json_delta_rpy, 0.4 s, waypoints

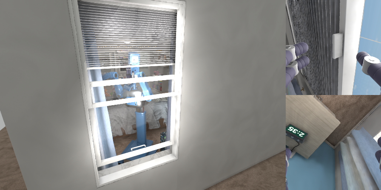R 546 -225 1243, 0 0 -100, 0 100 0, 126, tips 0 -75 146, 12 74 147, -12 74 147. L 620 259 1610, 39 44 81, 53 61 -59, 73, tips 0 44 146, 12 -46 146, -12 -45 146. Camera 1686 832 1700, -88 -39 -27, -39 92 -3

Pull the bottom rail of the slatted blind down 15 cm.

{"right": {"position": {"x": 0.5, "y": 0.6, "z": -0.3}}, "left": {"position": {"x": -16.0, "y": -16.0, "z": -33.2}, "rotation": {"roll": 2.8, "pitch": -2.7, "yaw": 0.0}, "grip": 0.67, "thumb": {"thumb_x": 0.0, "thumb_y": 6.6, "thumb_z": -1.0}, "index": {"index_x": 0.0, "index_y": -5.3, "index_z": -0.4}, "middle": {"middle_x": 0.0, "middle_y": -5.2, "middle_z": -0.4}}}
